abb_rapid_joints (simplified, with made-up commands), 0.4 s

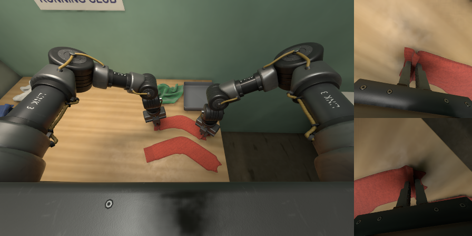R joints 87 16 -126 107 -55 -12 37, 433 -150 864, 0 0 -100, -64 -77 0, 12. L joints 85 11 -120 89 -59 -5 5, 499 115 865, 0 0 -100, 29 -96 0, 12. Torso joints 832. Base. Head 0 57. Camera 118 0 1516, 54 0 -84, 0 -100 0
T_ROB_R: MoveAbsJ [87.4,16.4,-125.7,106.7,-55.0,-12.3,37.1], v10, fine, tool0;
T_ROB_R: g_MoveTo 12.0;
T_ROB_L: MoveAbsJ [85.1,11.1,-119.9,89.4,-59.3,-4.8,5.5], v10, fine, tool0;
T_ROB_L: g_MoveTo 12.3;
Set_torso [832.5];
Set_base [0.0,0.0,0.0];
Set_head [-0.1,57.3];

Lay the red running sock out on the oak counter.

T_ROB_R: MoveAbsJ [87.1,15.7,-125.5,105.1,-55.0,-11.5,36.5], v20, fine, tool0;
T_ROB_R: g_MoveTo 5.2;
T_ROB_L: MoveAbsJ [84.6,9.9,-119.8,87.6,-59.3,-4.1,5.1], v20, fine, tool0;
T_ROB_L: g_MoveTo 5.2;
